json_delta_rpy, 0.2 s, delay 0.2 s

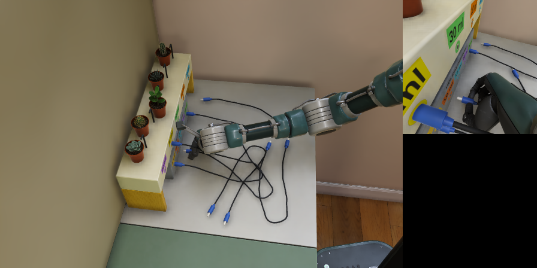R 618 -365 31, 47 2 -88, -34 -92 -20, 2, tips 17 34 106, 19 57 108, 6 45 63, -10 43 56, -22 42 51. Base. Camera 632 421 1134, -4 -61 -79, -99 14 -5

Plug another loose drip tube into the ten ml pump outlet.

{"arm": {"position": {"x": 5.7, "y": -2.8, "z": 0.0}, "grip": 0.00}}
